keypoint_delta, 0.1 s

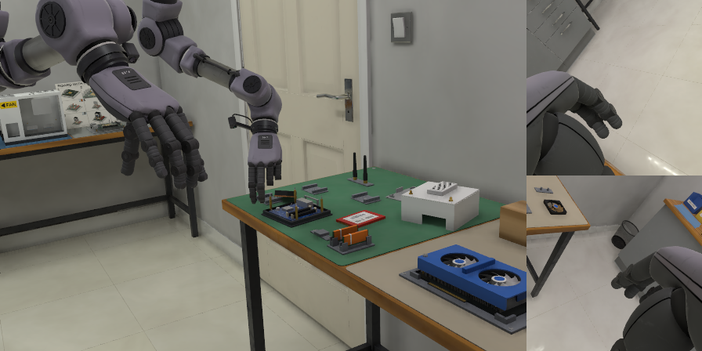R -145 172 693, 0 100 0, 85 0 -53, 96, tips 15 -12 123, 26 105 124, 5 106 125, -16 106 122, -40 102 103. L -37 379 1250, -4 100 6, 6 -6 100, 53, tips 15 -15 124, 24 -83 125, 5 -83 125, -11 -40 66, -27 -38 59. Base. Camera 475, -2 26 96, 100 7 0

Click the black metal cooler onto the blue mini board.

R500500500499500500499500500t500500500 L504500519473501496526500493t500504500i500500500m500499500l500500501 B500500500
